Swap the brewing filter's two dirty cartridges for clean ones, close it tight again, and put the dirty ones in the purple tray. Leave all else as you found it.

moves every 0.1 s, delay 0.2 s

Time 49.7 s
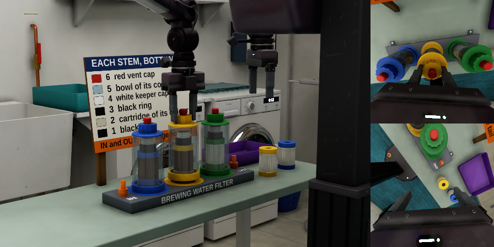C509 R556546653500600500473500596110e624462671 L500561627500600500586500551047e458467572

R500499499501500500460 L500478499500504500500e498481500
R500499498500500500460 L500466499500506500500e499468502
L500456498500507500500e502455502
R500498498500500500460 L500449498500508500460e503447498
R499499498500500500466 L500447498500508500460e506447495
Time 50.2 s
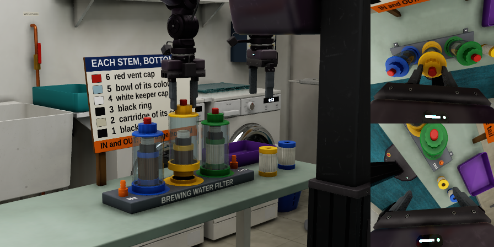C509 R556546653500600500473500596092e624462671 L500547627500600500590500543048e457453572

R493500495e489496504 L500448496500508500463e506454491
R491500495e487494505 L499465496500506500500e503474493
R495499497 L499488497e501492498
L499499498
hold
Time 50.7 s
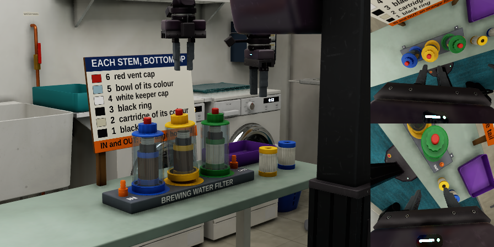C509 R553546652500600500473500596058e621461672 L500526626500600500595500532010e459434569

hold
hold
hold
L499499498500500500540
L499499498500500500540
